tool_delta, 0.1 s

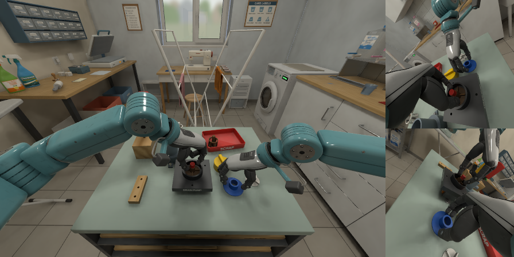R 133 393 260, 0 100 0, -91 0 42, 42, tips 15 18 124, 24 76 125, 6 76 125. L 0 329 280, 0 100 0, -86 0 -51, 15, tips 15 -26 124, 15 -68 125, 6 -44 74. Base. Head 0 35. Camera 1283, 0 57 82, 100 0 0

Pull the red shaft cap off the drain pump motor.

R500500500500500500499t500500500i500500500m500500500 L500500500500500500494t500495500i500504500m500500500 B500500500
